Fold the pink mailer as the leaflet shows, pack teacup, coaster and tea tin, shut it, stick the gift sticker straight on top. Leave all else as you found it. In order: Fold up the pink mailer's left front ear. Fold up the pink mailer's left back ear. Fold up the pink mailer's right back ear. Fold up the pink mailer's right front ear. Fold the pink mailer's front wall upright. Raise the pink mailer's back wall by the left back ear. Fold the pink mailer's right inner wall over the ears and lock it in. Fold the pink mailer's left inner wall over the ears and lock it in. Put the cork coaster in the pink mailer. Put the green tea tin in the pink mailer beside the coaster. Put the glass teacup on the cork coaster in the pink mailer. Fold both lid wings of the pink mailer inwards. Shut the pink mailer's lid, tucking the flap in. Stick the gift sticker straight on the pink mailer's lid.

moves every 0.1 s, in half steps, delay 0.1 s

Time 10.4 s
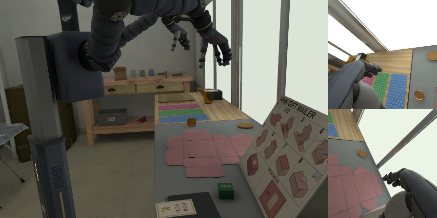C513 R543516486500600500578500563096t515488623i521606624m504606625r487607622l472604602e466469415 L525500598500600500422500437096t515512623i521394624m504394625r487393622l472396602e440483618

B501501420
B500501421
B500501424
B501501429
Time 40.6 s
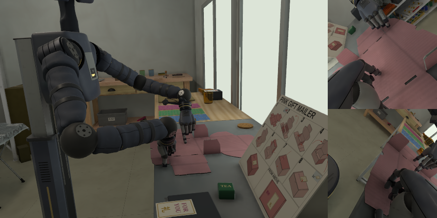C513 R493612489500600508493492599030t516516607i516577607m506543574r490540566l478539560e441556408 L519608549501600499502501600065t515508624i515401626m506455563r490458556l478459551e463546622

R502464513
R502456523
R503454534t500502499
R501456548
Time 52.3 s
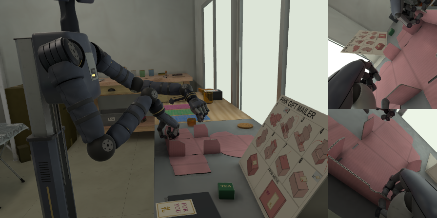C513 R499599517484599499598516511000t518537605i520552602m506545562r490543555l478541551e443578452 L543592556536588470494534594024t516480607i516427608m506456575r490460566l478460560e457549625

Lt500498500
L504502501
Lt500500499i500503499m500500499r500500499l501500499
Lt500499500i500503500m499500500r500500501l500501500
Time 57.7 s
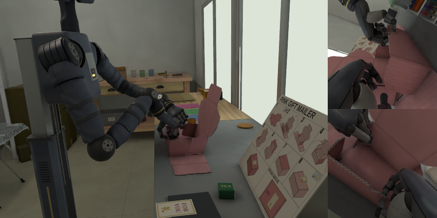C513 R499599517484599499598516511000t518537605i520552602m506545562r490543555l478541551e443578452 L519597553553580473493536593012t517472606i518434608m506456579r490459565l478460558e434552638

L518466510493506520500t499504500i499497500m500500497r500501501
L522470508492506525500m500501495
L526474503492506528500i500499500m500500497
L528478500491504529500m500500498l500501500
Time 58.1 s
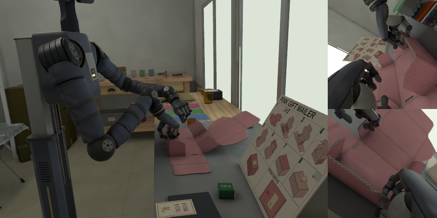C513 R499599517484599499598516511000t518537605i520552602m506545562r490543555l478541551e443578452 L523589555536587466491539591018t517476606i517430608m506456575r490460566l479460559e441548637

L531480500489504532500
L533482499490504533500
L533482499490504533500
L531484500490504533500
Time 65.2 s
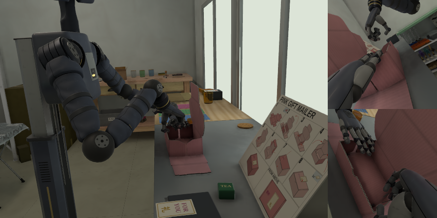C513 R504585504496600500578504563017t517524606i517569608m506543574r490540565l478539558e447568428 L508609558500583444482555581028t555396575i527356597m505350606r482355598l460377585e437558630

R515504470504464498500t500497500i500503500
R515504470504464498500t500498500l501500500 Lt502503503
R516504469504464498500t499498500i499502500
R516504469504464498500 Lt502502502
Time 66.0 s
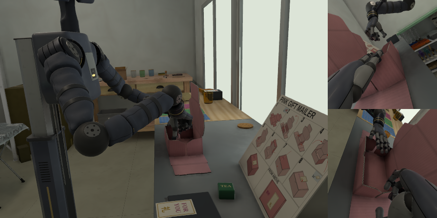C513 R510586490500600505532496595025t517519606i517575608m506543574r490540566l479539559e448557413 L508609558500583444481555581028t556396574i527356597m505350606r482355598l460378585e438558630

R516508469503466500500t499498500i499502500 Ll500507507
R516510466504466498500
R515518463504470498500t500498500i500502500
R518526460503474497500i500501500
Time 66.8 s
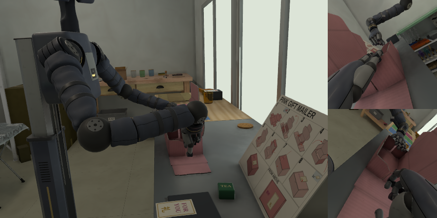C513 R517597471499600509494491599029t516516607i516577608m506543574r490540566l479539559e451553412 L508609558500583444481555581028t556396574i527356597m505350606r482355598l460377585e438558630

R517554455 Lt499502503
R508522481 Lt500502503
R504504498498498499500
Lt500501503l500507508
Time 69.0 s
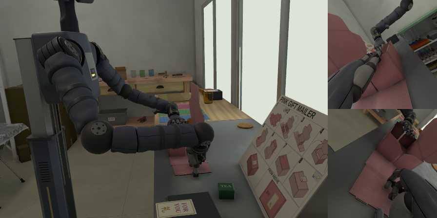C513 R520612466500600508493492599029t516516607i516577608m506543574r490540566l479539559e452557416 L508609557500583444481555581028t554396574i527356597m505349606r482355598l460376584e438558630

R501496508 Lt501502502
R501486508 Lt500502503
R501472511 Lt501502502
R501460514 Lt501502502l500509509
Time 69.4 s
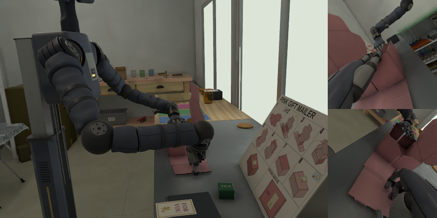C513 R520610467500600508493492599031t516515607i516577608m506543574r490540566l479539559e452556416 L508609557500583444482555581028t555396575i527356597m505349606r482355598l460376584e437558630

R500450521t500502499
R500442528t500503499 Lt502502502
R500436537 Lt503502502
R500432547t500503499 Ll500507507
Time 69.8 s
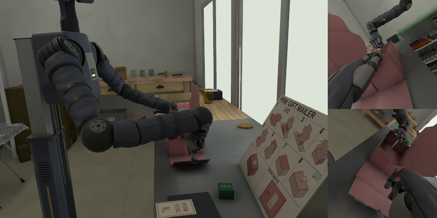C513 R520598471500600509493491599030t516515607i516577608m506543574r490540566l479539559e453554414 L508609557500583444481555581028t556397574i527356597m505349606r482355598l460378585e437558630

R499432557
R497436566t499502499 Lt499501503
R498442574 Lt498501503
R498452577t500499500 Lt498501503
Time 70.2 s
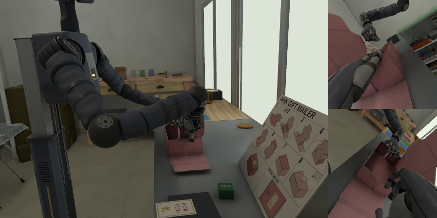C513 R519583484500600509493491599028t516518606i516577608m506543574r490540566l479539559e457552416 L508609558500583444481555581028t557396574i527356597m505349606r482355598l460377585e437558630

R500464581 Lt498502503
R500476584 Lt499502503
R498484582
R498494577 Lt500502503
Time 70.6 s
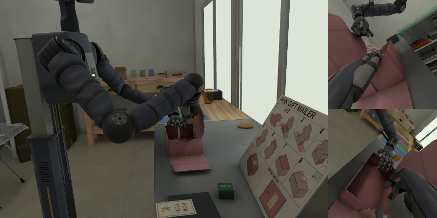C513 R518576502500600509493491599029t516517607i516577608m506543574r490540566l479539559e465553425 L508609558500583444481555581028t555396574i527356597m505349606r482355598l460377585e437558630

R497504568
R500514562
R501526558 Ll500506507
R501534551
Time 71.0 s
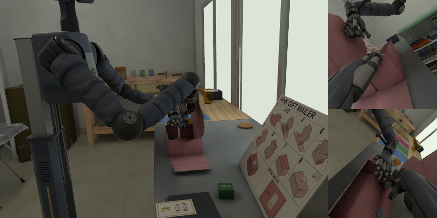C513 R516577517500600509493491599029t516517607i516577608m506543574r490540566l479539559e469555434 L508609558500583444481555581028t554396574i527356597m505349606r482355598l460377585e437558630

R501538540 Lt500502503
R500522521 Lt499501503
R502474494 Lt498501503l501508509
R505436470
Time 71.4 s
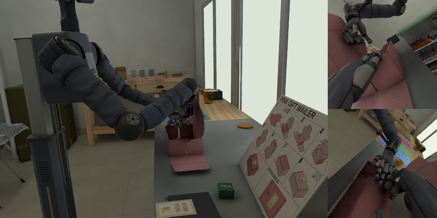C513 R516582523499600509493491599029t516517607i516577608m506543574r490540566l479539559e470557440 L508609558500583444481555581028t554396574i527356597m505349606r482355598l460376584e437558630

R507440448504500498500 Lt496500503
R507464433508500496500 Ll500509509
R506486419511498493500 Lt496500503
R505500407514498493500 Lt499501502
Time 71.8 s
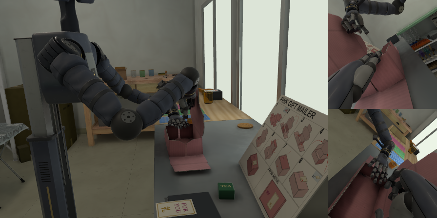C513 R517570511502599513493487599029t516517607i516577608m506543574r490540566l479539559e469553432 L508609558500583444482555581027t552395575i527356597m505349606r482355598l460377585e437558630

R506508403514498493500 Lt500502502
R508508404515498492500 Lt501502501
R508508407515498492500 Lt500501501
R506508406514498493500 Lt498500502
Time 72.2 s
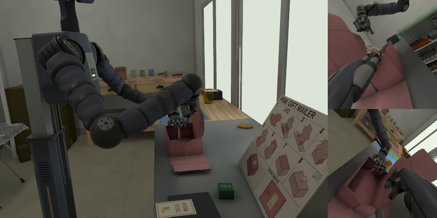C513 R518571490509597525490476597029t516517607i516577608m506543574r490540566l479539559e458553418 L508609558500583444482555581027t551396575i527356597m505349606r482355598l460377585e437558630

R506508406512498492500 Lt499500502
R506508406512498492500 Lt497500502
R506508406514500493500 Lt499501502
R506506419512500495500 Lt500502501
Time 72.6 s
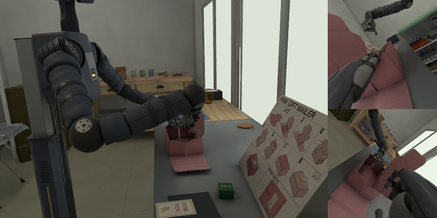C513 R519572469515593535487467593029t516517607i516577608m506543574r490540566l479539559e448552408 L508609558500583444482555581027t551395575i527356597m505349605r482355598l460377585e437558630

R506504455505498497500 Lt500501501
Lt501501501l500507507
R505502504500500500500 Lt501501502
Lt500501502
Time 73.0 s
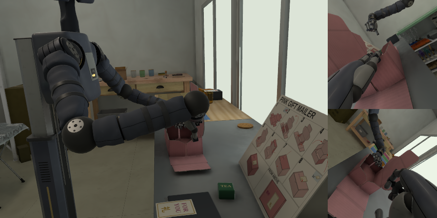C513 R520573461517591539485463592029t516517607i516577608m506543574r490540566l479539559e444551405 L508609558500583444482555581027t552395574i527356597m505349605r482355598l460377585e437558630

Lt499501502
Ri500501501
Rt501497505i500505507m500500506r500499502 Ll500507508
Rt502489514i501514515m499508527r499499519l501498509
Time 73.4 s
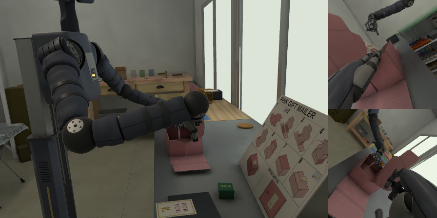C513 R520573461517590539486463592029t516516607i516578609m506543575r490540566l479539559e444551405 L508609558500583444482555581027t551395574i527356597m505349605r482355598l460377585e437558630

Rt498480516i502523514m498533545r498517545l500503531
Rt497477510i504520508m498556541r495552551l496530547
Rt501484503i502511502m499548521r498564533l491558534 Ll500509509
Rt500493500i503503500r500542510l494554512
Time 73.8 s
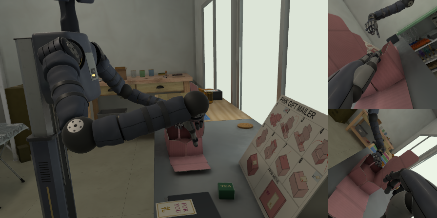C513 R520573461517590539486463592087t515493624i519604624m504586625r487573620l476554604e444551405 L508609558500583444482555581027t551395574i527356597m505349605r482355598l460376584e437558630

Rt500497499m500513499r501521499l497532496
Rr500508498l500515494
Rl500508496
hold
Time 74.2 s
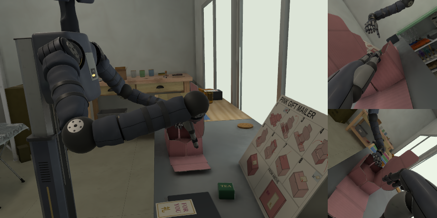C513 R520573461517590539486463592096t515488623i521604625m504605625r487606622l472602604e444551405 L508609558500583444482555581027t551395574i527356597m505349605r482355598l460377585e437558630

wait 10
Ll500507508
hold
hold
hold
hold
Ll500509509
hold
hold
Ll500508508
hold
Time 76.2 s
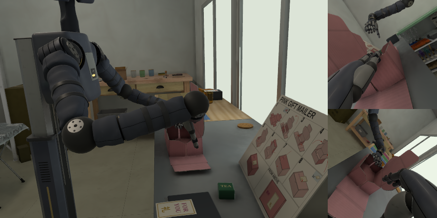C513 R520573461517590539486463592096t515488623i521604625m504606625r487607621l472605602e444551405 L508609558500583444482555581027t551395574i527356597m505349605r482355598l460377585e437558630

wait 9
Ll500507507
Lm500497496
hold
Ll500507508
hold
hold
Ll500507508
hold
Ll500507508
hold
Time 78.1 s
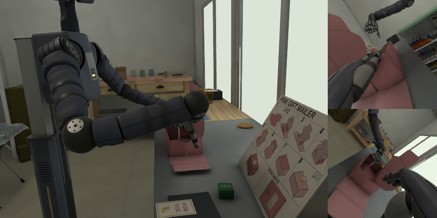C513 R520573461517590539486463592096t515488623i521604625m504606625r487607621l472605602e444551405 L508609558501583444482555581027t551395574i527356597m505349605r482355598l460375583e437558630

Ll500508509
hold
hold
Ll500508509
hold
Ll500509509
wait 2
Ll500510509
hold
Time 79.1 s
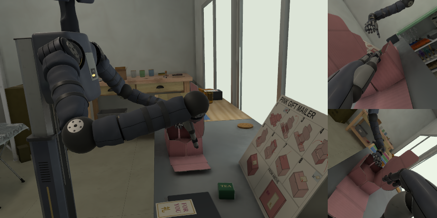C513 R520573461517590539486463592096t515488623i521604625m504606625r487607621l472605602e444551405 L508609558500583444482555581027t551395574i527356597m505349605r482355598l460378585e437558630

Ll500509508
hold
Ll500507507
hold
hold
hold
Ll500507508
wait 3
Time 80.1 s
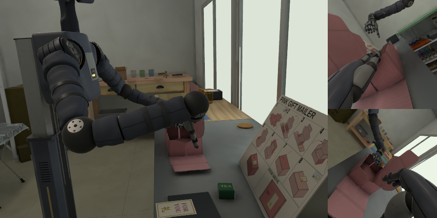C513 R520573461517590539486463592096t515488623i521604625m504606625r487607621l472605602e444551405 L508609558500583444482555581027t551395574i527356597m505349605r482355598l460377585e437558630

hold
hold
hold
hold
hold
hold
hold
Ll501509509
hold
hold
hold
Ll500508508
hold
hold
hold
Ll499508507
hold
hold
Ll500507507
Ll500506507
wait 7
Ll500509509
Lt499501503
hold
hold
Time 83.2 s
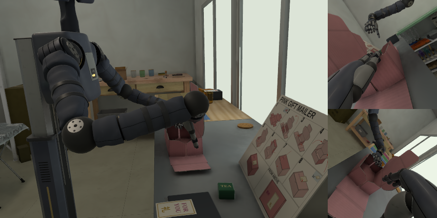C513 R520573461517590539486463592096t515488623i521604625m504606625r487607621l472605602e444551405 L508609558500583444482555581027t551395574i527356597m505348605r482355598l460378585e437558630

Lt500501502l500508508
Lt499501502
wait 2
Ll500507508
Lt499501502
hold
Lt498500501
Ll501509510
Ll501510510
hold
Ll500510510
Rm500499500 Ll500508508
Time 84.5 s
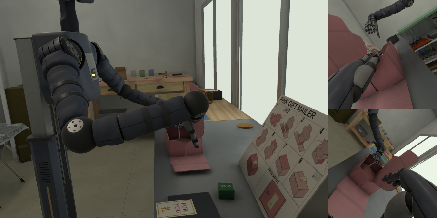C513 R520573461517590539486463592096t515488623i521604625m504606625r487607621l472605602e444551405 L508609558501583444482555581027t550395574i527356597m505348604r482355598l460378586e437558630

Ri498502499m500485500r500492501l500498501
Ri496502499m501453485r500467497l502480507
Ri495502499m501446465r502440474l506449498
Rm502461454r503446449l507439471
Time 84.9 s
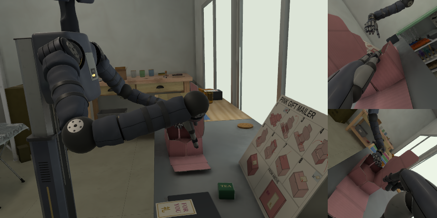C513 R520573461517590539486463592084t515488623i518604625m505570617r487582621l473590608e444551405 L508609558501583444482555581027t550394574i527356597m505348604r482355598l460377585e437558630

Rm501484466r503472454l505461453 Ll500508508
Rl501489464
Rr500500494l500500486
Rr500501495l501500495
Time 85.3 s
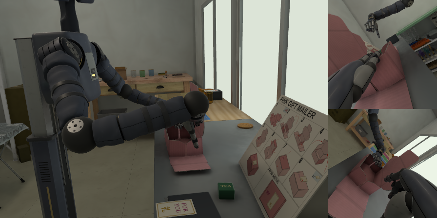C513 R520573461517590539486463592072t515488623i516606624m506544575r490540570l478539564e444551405 L508609558501583444482555581027t550394574i527356597m505348604r482355598l460377585e437558630

R503506503497500503500t500503501i500498501
R503516503493502505500r500500498
R505522504489502507500t500505501i500496501r500500499l500500499 Ll500507507
R505524504488500508500t500507501i500496501m500500499
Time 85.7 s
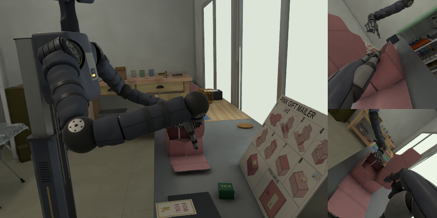C513 R520575461515592536487466593068t515490624i516604624m506544575r490540567l479539560e444551406 L508609558501583444482555582027t550394574i527356597m505348604r482355598l460377585e437558630

R505524504489500507500t500515502i500489503m500500497r500500498l500500498
R505524504489502507500t499504501i499495501m500500499r501500500l500500499
R505524504489502507500t500508501i500489501m500500499r500500499l500501499
R505524504489500507500t500498499i500502499m500500502r500500501l500500501
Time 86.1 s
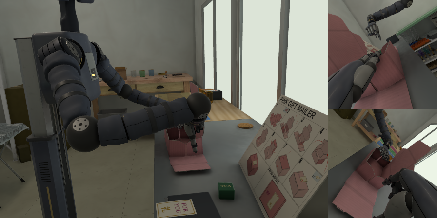C513 R520580461510596528489473596053t515500626i515593627m506544573r491540565l479539559e446551406 L508609558500583444482555582027t550394574i527356597m505348604r482355598l460377585e437558630

R505524504488500508500t500499499i500501498
R505524504488502508500t500499499m500500501 Lt499501502
R503524505489502507500t500506501i500501500m500500499r500500499l500500499 L499520502
R503524505489502507500t500501500i500504499m501500500r499500500l501500500 L502518501503500505500
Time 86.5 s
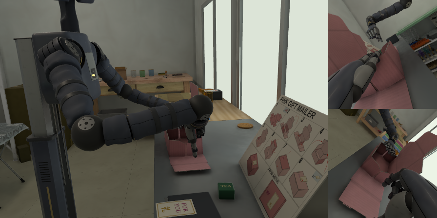C513 R520585462505598519491481598051t515501625i515591626m506544574r490540566l478539560e449551408 L508609558500583444482555582027t550394574i527356597m505348604r482355598l460377585e437558630

R505526504490500505500t500502498i500497497m501500500r500500501 L504514501503500503500t498501502m500499498l500508508
R505528504490500505500t500500498i500496498m500500501r500500501 L504510501504498501500
R502532504492500506500t500503495i500497496 L504510501m500497497
R502534504493502505500t500504493i500496492 L503510503t498500502m500497496l499504505
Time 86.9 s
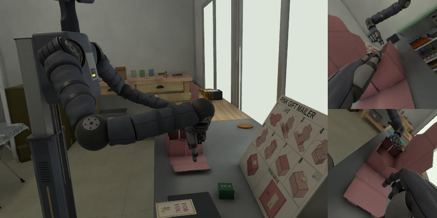C513 R520591462501599512492488599047t515504623i515589625m507544574r490540566l479539560e451551410 L509608558503583445483555582027t550395575i527356597m505350606r482355598l461380588e437558630

R502538504i500495492 Ll499503504
R502544504499500502500t500504492i500496492 Lm500497497l499505504
R503546505t500506491i500496492 Lt499500500l500507507
R503548505t500506492i500496493 Lt500501500
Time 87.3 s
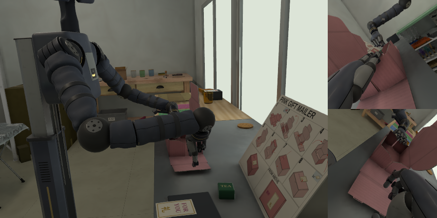C513 R520600463499600509493491599038t516510614i515583615m506544575r490540566l479539560e451554412 L509608558503583445483555582028t551395576i527356597m505347603r482355598l461380589e437558630

R502538504t500504495i500496494 Lm500499498l499504503
R502518501t500505499i500496500m500500498r500500499l500500499 Lt498499500m499500500l499504503
Rt500501499i500499498m500500499l500501500 L502514501t499499500m500501501
Rt500503499i500497499m500500499l500500499 Lt498499500m500501501l499501501
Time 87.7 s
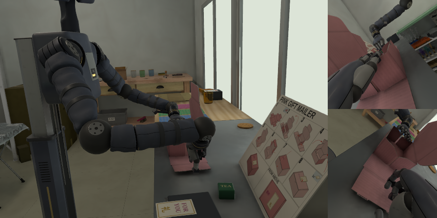C513 R520606463499600509493491599029t516517608i516577610m506544574r490540566l479539559e451556414 L509608558502583445483555582029t551395575i527356597m504346601r482355598l461380588e437558630

Rt501506498i501494497m500500497r500500497l500500498
Rt500498500i500501499m500500501r500500501l500500501 L502510501502500504500l499501501
Rt500497500r500500501l500500501 Ll499501501
R502504501
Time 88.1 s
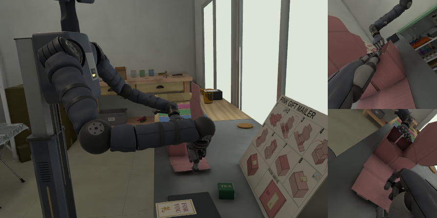C513 R520606463499600509493491599026t516519607i516575607m506543573r490540565l479539559e451556414 L509609558502583445483555582028t551394574i527356597m504347602r482355598l460378586e437558630

R502518501 Lt498500501
R500532503
R499532510 Ll500502502
R500522516
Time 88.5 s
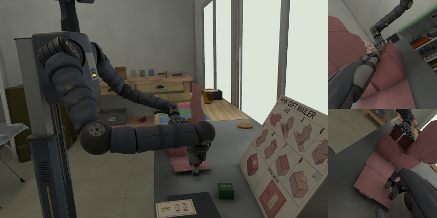C513 R520610464499600509493491599029t516516607i516578607m506544574r490540566l479539559e451557416 L509609558502583445483554582028t551394574i527356597m504347602r482355598l460378585e437558630

R501512517
R500508518i500500501 Lt498500502
R499504517
R499500517 Lt500501502
